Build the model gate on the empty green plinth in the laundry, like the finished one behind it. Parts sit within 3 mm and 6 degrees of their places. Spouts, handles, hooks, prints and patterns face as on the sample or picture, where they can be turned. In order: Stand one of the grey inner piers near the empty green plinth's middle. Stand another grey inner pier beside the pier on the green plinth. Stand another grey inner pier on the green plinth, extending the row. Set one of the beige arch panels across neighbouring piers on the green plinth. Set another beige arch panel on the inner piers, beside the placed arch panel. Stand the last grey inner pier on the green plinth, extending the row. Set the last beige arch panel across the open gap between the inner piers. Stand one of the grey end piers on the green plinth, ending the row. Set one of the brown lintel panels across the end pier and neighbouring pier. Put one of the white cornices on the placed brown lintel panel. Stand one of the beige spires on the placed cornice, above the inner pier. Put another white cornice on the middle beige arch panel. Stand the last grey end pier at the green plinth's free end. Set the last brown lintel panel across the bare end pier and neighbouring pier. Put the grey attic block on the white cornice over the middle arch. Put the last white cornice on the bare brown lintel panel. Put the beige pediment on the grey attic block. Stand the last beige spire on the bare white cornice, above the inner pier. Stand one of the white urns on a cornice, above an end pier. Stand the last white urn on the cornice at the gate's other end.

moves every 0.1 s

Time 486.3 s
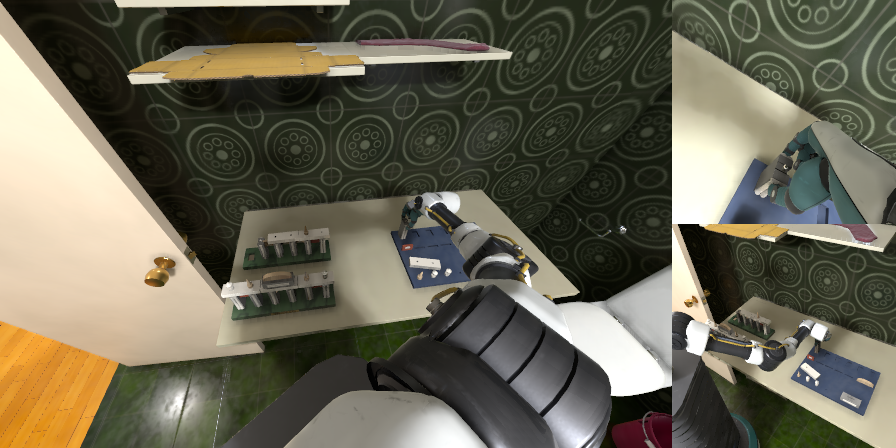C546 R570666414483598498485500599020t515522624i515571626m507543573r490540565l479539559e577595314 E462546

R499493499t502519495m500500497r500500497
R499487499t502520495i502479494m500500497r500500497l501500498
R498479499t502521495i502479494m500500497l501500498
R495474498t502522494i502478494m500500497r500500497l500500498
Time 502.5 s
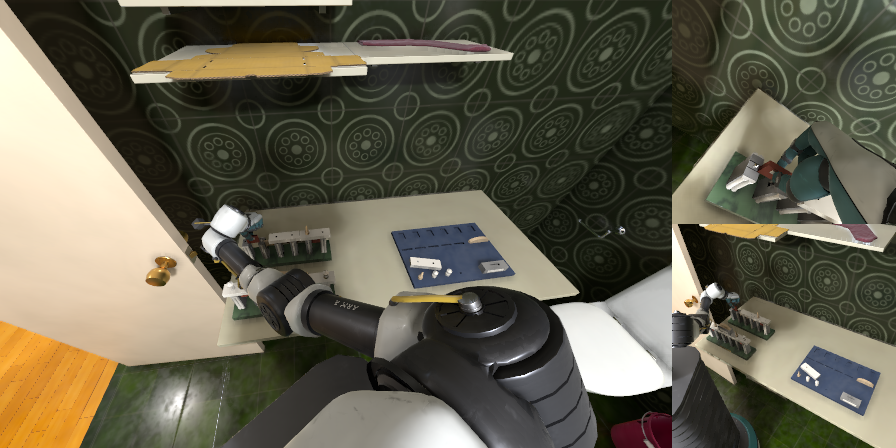C546 R420655387500600504492496600000t515538624i516556625m507545563r490543556l478542551e475602300 E462546

R500509499
R500510498
R500510498
R500510498
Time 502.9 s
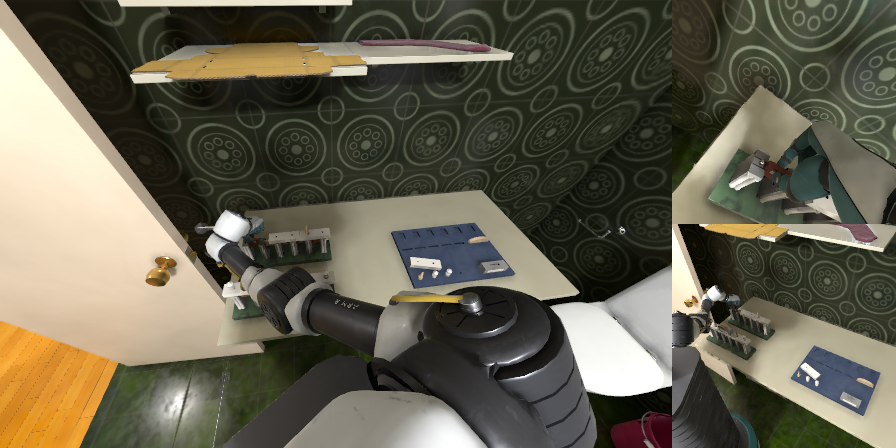C546 R420659387500600504492496600000t515538624i516556625m507545563r490543556l478542551e475601301 E462546

R500508499
R501507499t502511496r500501500
hold
hold
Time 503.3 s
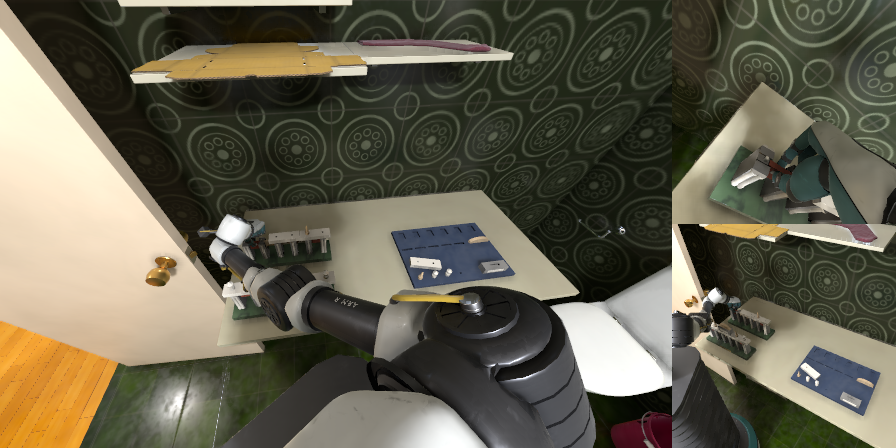C546 R420663387500600504492496600000t515538624i516556625m507545563r490543556l478542551e475601302 E462546

hold
hold
R499499498t501505498i501495498
Rt499500500i500499500
R499497499t500498500i500502500
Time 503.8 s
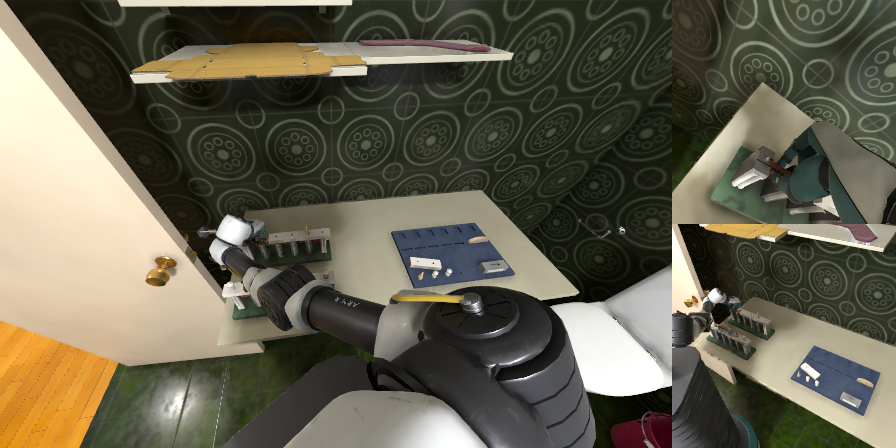C546 R420663387500600504492496600000t515537624i516556625m507545563r490543556l478542551e475601302 E462546

R500495499t500496500i499504500
R500489499t500496500i499504500
R501481498t500499500i499502500m500500501r500499501l500500501
R504469497t500488500i499512500m500500502r500498503l500498504
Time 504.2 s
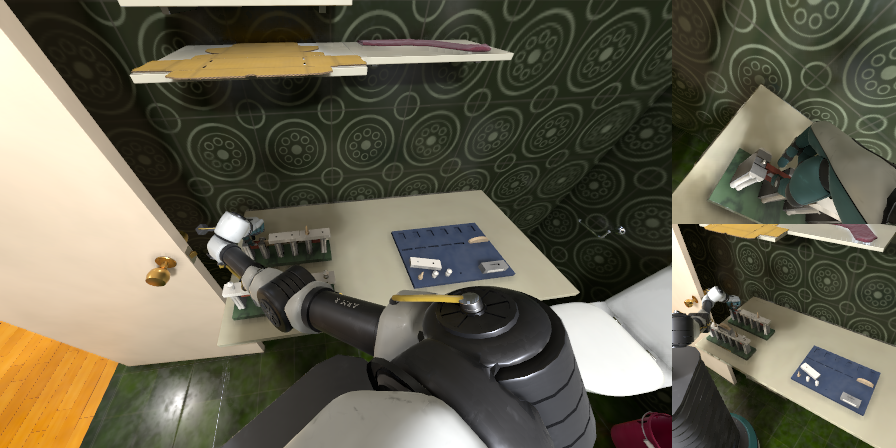C546 R420659387500600504492496600004t515533624i516560625m507545563r490543556l478542551e475601301 E462546

R510462495500499500500t500484500i500516500m500499507r500497504l500499503
R522467491500497500500m500499505r500499506l500499504
R534479488499495500500t500493500m500500506r500499504l500500503
R544491492499494499500i500502500m500500505l500500503
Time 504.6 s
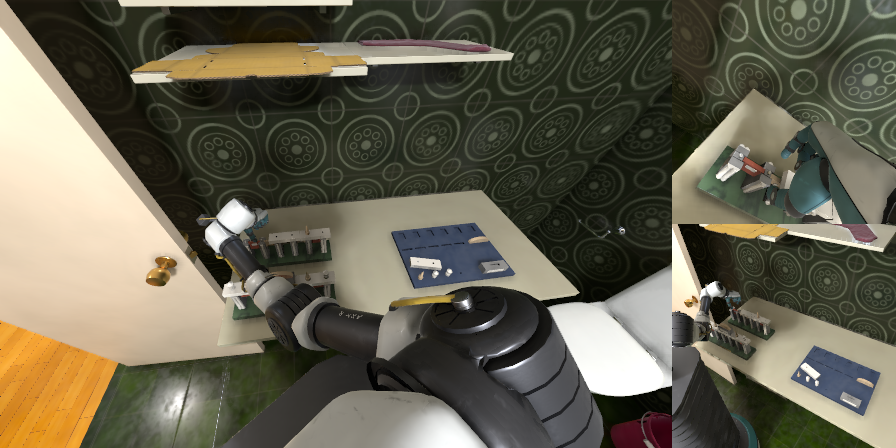C546 R429647384499600503488497599026t515518624i515576625m507544570r490541562l478540556e480610295 E462546

R550497498500493499500r500500502
R554501505500492499500r500500502l501500502
R553501510499492500500r500500503l501498503
R552500515499492500500l501500501
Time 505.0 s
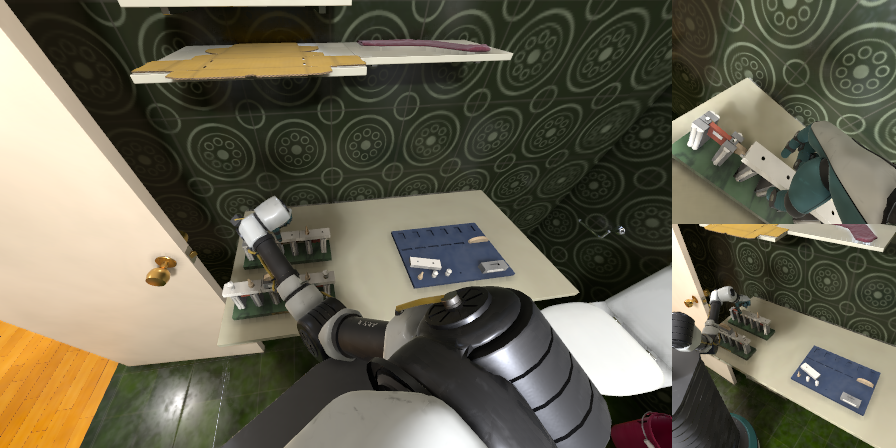C546 R450647386499600503477497597028t515517624i515576625m507544574r490540565l478540559e494620294 E462546

R551500517500493500500l500499501
R550500518500493499500
R550500518499493499500
R550500519499493500500
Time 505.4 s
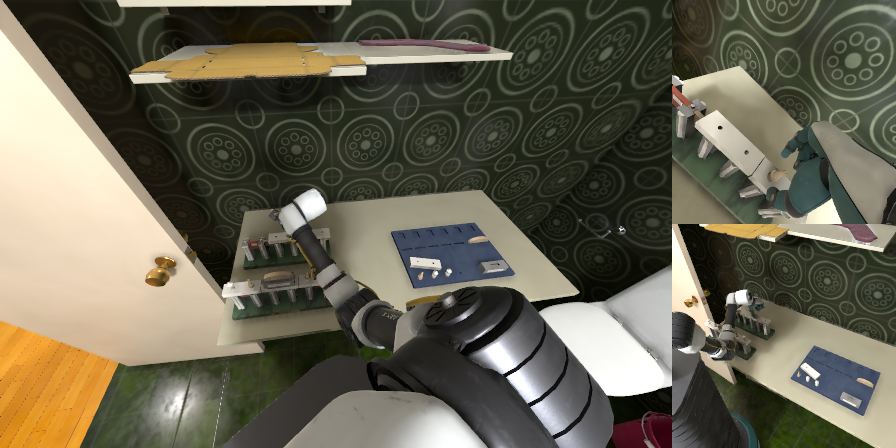C546 R471648394500600502467498594028t515517624i515576625m507544574r490540566l478539560e514623302 E462546

R551500519500493500500l501500500
R551501517500492500500
R551501515500492500500
R548503512500493500500
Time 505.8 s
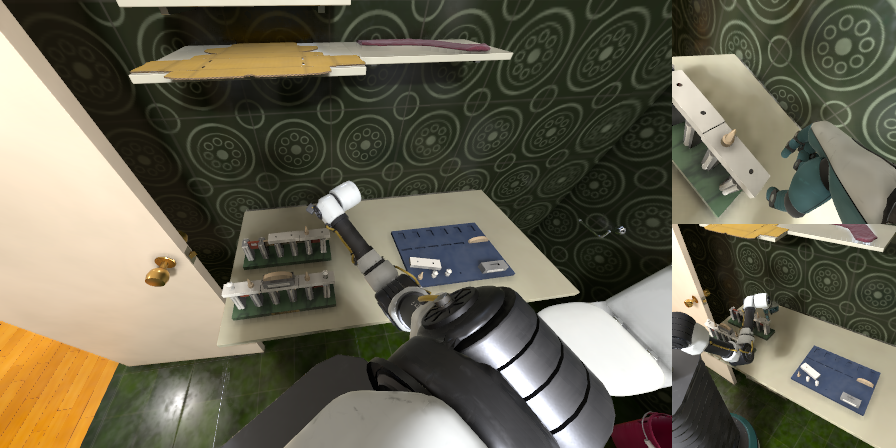C546 R493649401500600501457499590027t515517624i515576625m507544574r490540566l479539560e537620309 E462546

R543507509500494500500
R530511505
R515513502500498500500
R504509500
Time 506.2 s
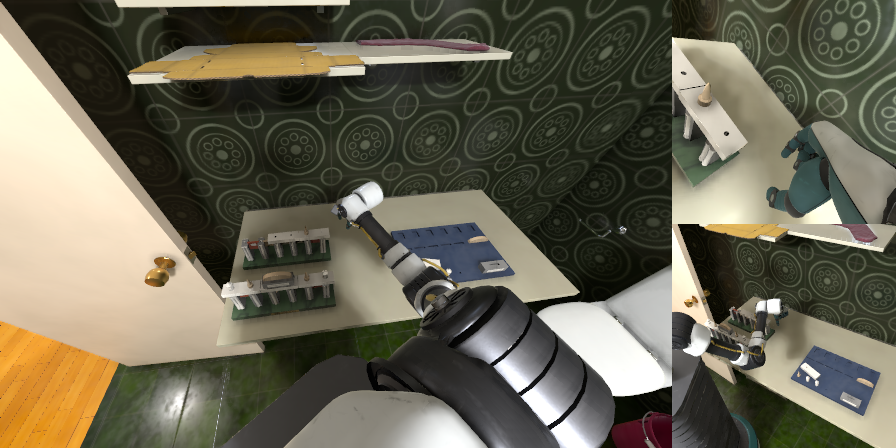C546 R505654404499600501451499587028t515517624i515576625m507544574r490540566l479539560e549616310 E462546

R500503499
hold
hold
hold
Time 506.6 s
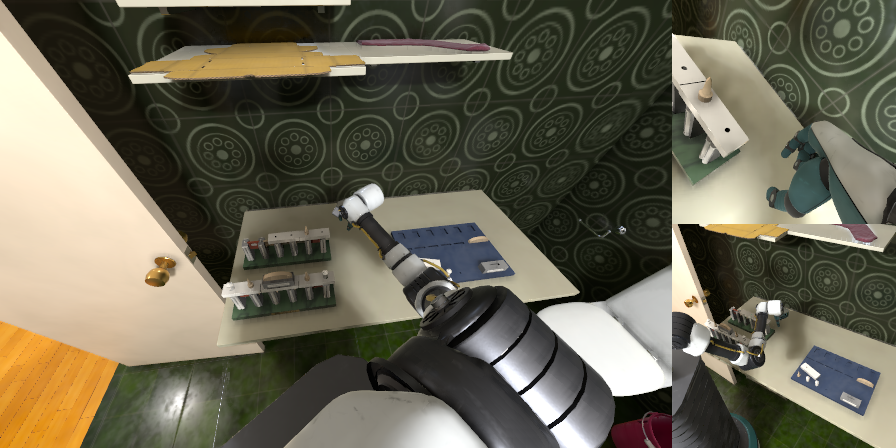C546 R506655404500600501451499587028t515517624i515576625m507544574r490540566l479539560e550617310 E462546

B499498493
B498493481
B496486466
B494480452
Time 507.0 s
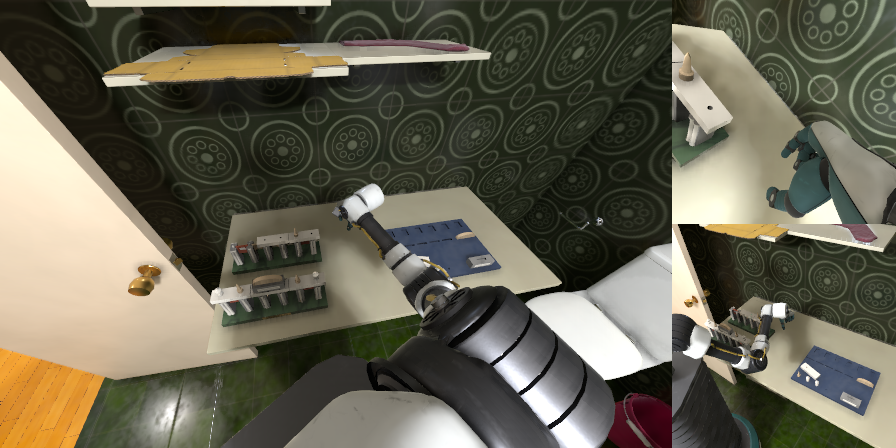C546 R507655405500600501451499587027t515517624i515576625m507544574r490540566l479539560e549617311 E462546

B492476441
B491473432
B491471427
B490471425
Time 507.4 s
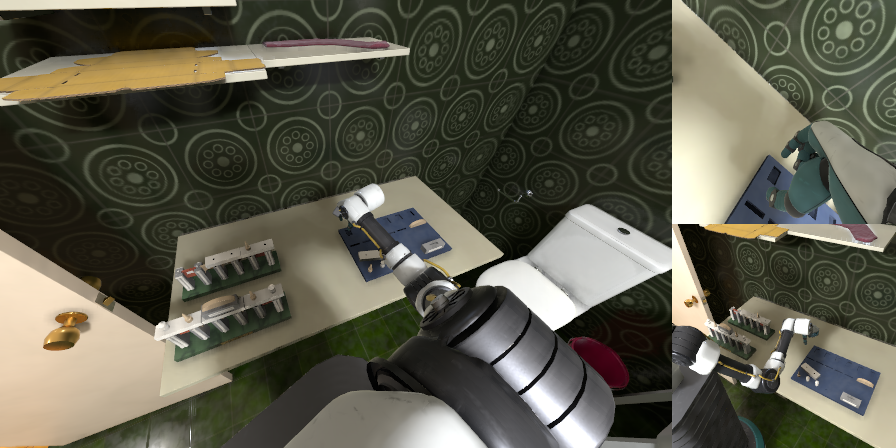C546 R506655404500600501451499587027t515517624i515576625m507544574r490540566l479539560e550616310 E462546

B490471425
B491473430
B492476437
B493480448
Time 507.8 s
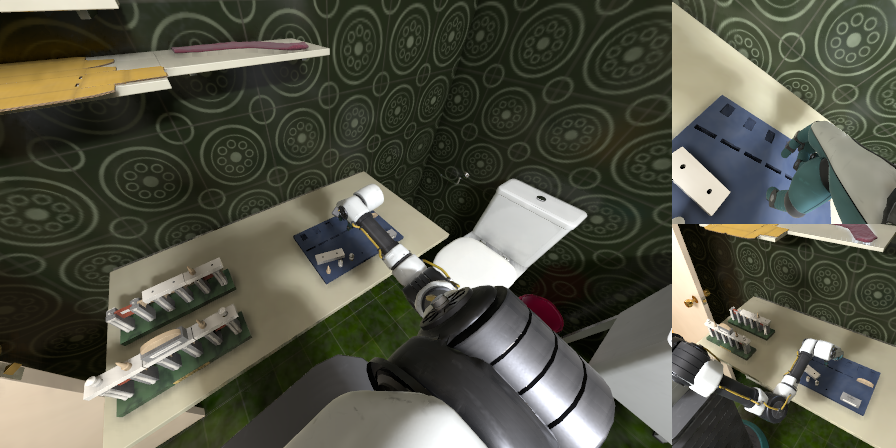C546 R505655404499600501451499587027t515517624i515576625m507544574r490540566l479539560e549617310 E462546

B495484460
B497490475
B499496489
hold
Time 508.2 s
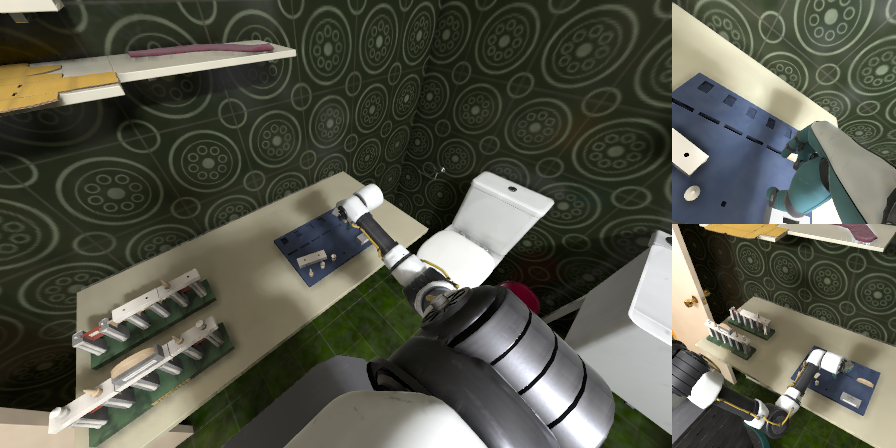C546 R505655404499600501451499587027t515517624i515576625m507544574r490540566l479539560e549617310 E462546

hold
hold
hold
hold
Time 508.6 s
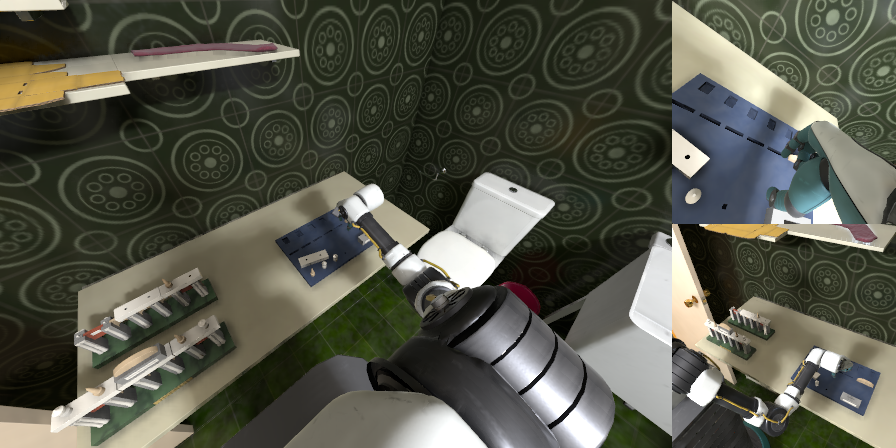C546 R506655404500600501451499587027t515517624i515576625m507544574r490540566l479539560e550617310 E462546

hold
hold
hold
hold
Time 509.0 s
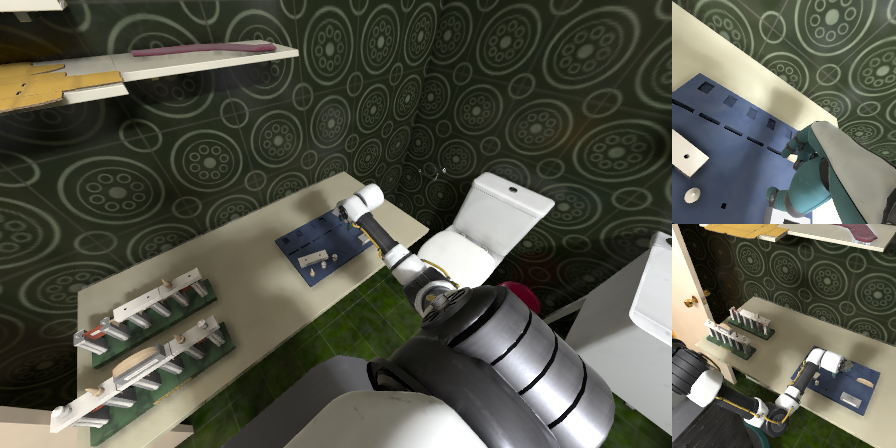C546 R506655404500600501451499587027t515517624i515576625m507544574r490540566l479539560e550617310 E462546

hold
R505500500500499500500
R513503502500498500500
R524508505500496500500
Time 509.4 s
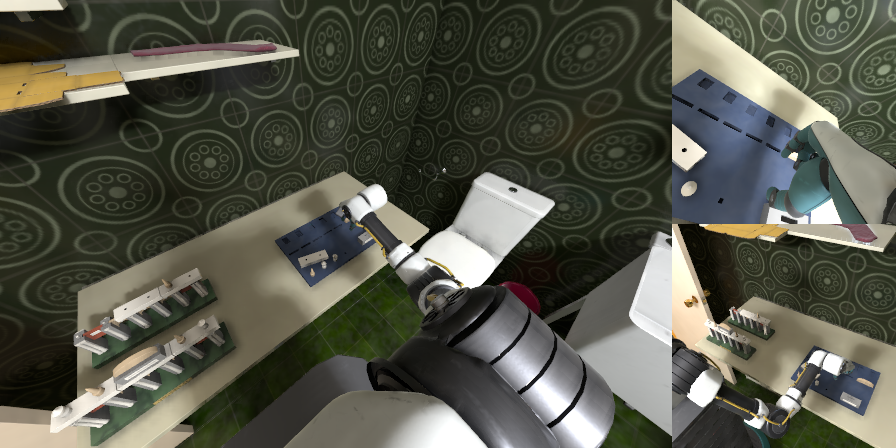C546 R509657405500600501449499586027t515517624i515576625m507544574r490540566l479539560e552616310 E462546

R533512508500494500500
R539517509500493500500
R541520509500493500500
R536525508500494500500
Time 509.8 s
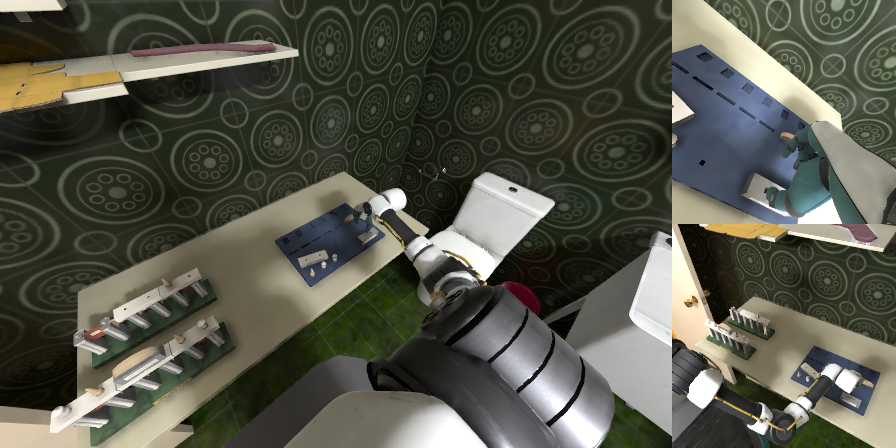C546 R525665409500600500441499581027t515517624i515576625m507544574r490540566l479539560e560610312 E462546

R527527506500496500500
R515524503500497499500
R506517500
R501507499
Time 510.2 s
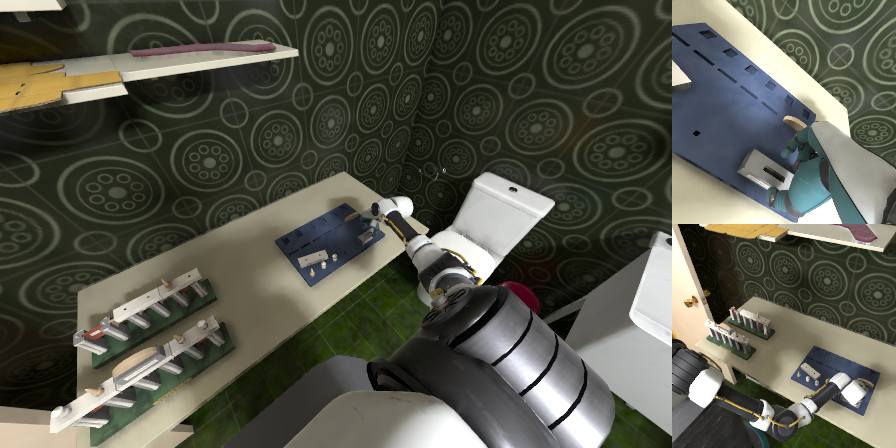C546 R532675411500600500438500578027t515517624i515576625m507544574r490540566l479539560e558609315 E462546

R500501499
hold
hold
R499503498
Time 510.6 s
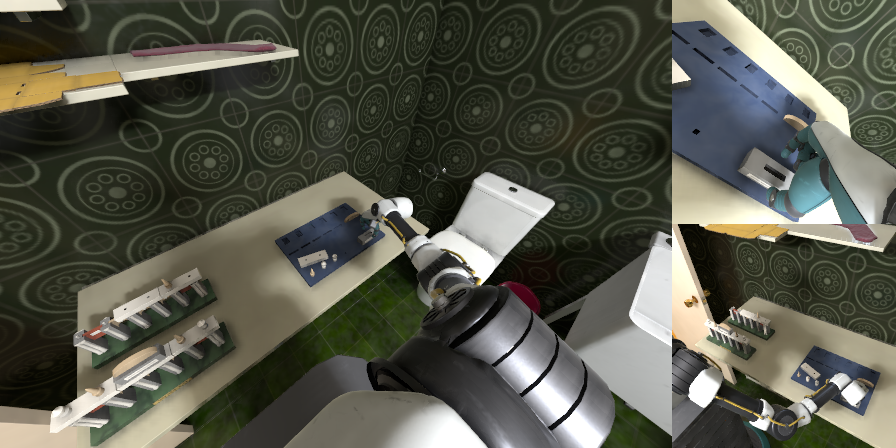C546 R532675411500600500438500578027t515517624i515576625m507544574r490540566l479539560e557609315 E462546

R499508498t500505500i500495500
R499510498
R499509499i500495500
R500505499t500504500i500495500
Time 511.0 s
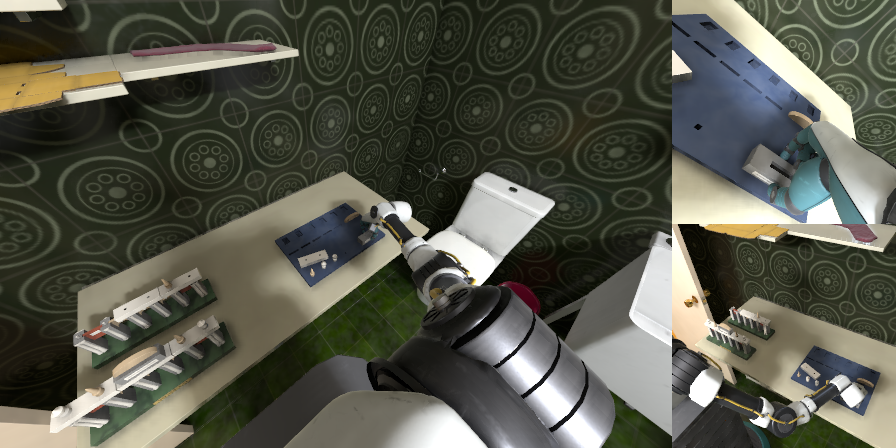C546 R532680411500600500438500578020t515522624i515571625m507544574r490540566l479539560e555610315 E462546

Ri500495500
Rt500503500i500495500
Rt500501500i500498500
Rt500507499i500493498m500500499r500500499l500500499
R499497498t501513497i502487496m500500497r500500497l500500497
